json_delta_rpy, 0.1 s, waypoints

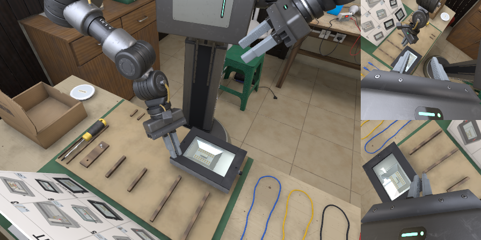R 589 50 112, 35 45 -82, 79 -61 0, 8. L 452 176 397, 13 -66 -74, -98 -19 -1, 56. Base. Camera 938 155 651, -65 -18 -74, -29 96 3

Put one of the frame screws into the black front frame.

{"right": {"position": {"x": -26.2, "y": 109.9, "z": -0.3}, "rotation": {"roll": 0.1, "pitch": 0.1, "yaw": 13.5}, "grip": 0.00}, "left": {"position": {"x": -0.5, "y": 0.3, "z": 0.7}}, "base": {"forward": 0.4, "left": 0.0, "turn_left": 0.0}}
